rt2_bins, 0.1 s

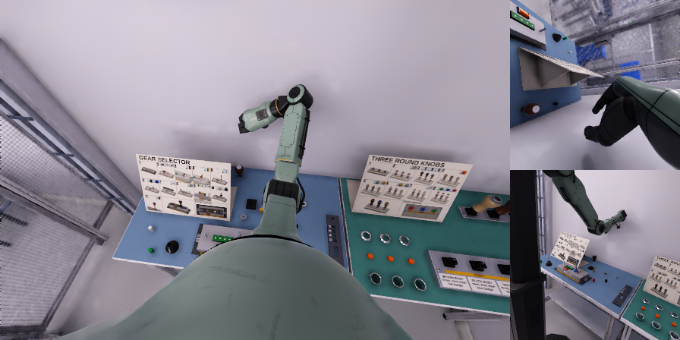R 744 106 1200, 50 37 -79, -53 85 6, 18, tips 19 30 148, 20 82 150, 8 52 90, -14 48 80. Base. Camera 103 8 1813, 58 6 -82, 11 -99 0

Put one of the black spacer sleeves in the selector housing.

0 129 128 128 129 128 130 215 128 128 128 128 128 128 128 128 128 128 128 128 128 128 128
